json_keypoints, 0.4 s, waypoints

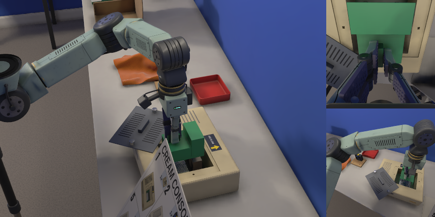R 651 -268 933, 0 0 -100, 3 -100 0, 7. Camera 436 -1158 1706, 17 78 -60, 97 -24 -4
{"arm": {"points": [650.9, -267.7, 1052.7, 650.7, -254.1, 932.8, 651.5, -281.0, 932.7]}}

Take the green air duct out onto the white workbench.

{"arm": {"points": [651.3, -266.5, 1063.3, 651.1, -256.2, 943.3, 651.7, -276.2, 943.2]}}
